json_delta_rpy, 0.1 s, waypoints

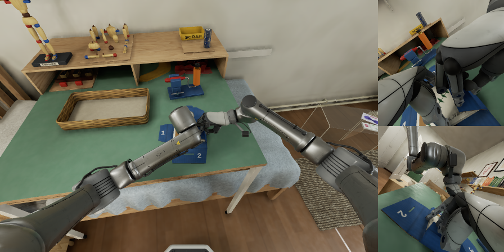R 614 -50 38, 0 53 -85, 0 85 53, 0, tips 22 47 87, 18 53 135, 6 48 80, -11 44 71. L 648 -8 16, 3 -7 -100, -100 0 -3, 101, tips 9 10 133, 25 -107 135, 7 -108 135, -12 -108 132. Base. Head 0 49. Camera 132 -1 642, 66 0 -75, 0 -100 0

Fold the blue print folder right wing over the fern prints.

{"right": {"position": {"x": 0.0, "y": 2.0, "z": -12.0}, "rotation": {"roll": 0.1, "pitch": -0.1, "yaw": -0.1}, "thumb": {"thumb_x": 0.4, "thumb_y": 0.0, "thumb_z": -0.2}, "index": {"index_x": -0.4, "index_y": 0.7, "index_z": 0.2}, "middle": {"middle_x": 0.0, "middle_y": 0.0, "middle_z": -0.1}, "ring": {"ring_x": 0.0, "ring_y": 0.2, "ring_z": 0.3}}, "left": {"position": {"x": -0.2, "y": 0.2, "z": -6.6}, "rotation": {"roll": 0.0, "pitch": 0.2, "yaw": -0.1}, "grip": 0.82, "thumb": {"thumb_x": 0.2, "thumb_y": -23.2, "thumb_z": 4.3}, "index": {"index_x": -0.3, "index_y": 11.2, "index_z": 2.0}, "middle": {"middle_x": -0.6, "middle_y": 6.1, "middle_z": 0.9}, "ring": {"ring_x": 0.3, "ring_y": 2.3, "ring_z": -0.1}}, "base": {"forward": -0.2, "left": 0.3, "turn_left": 0.0}, "head": {"pan": -0.2, "tilt": -0.4}}
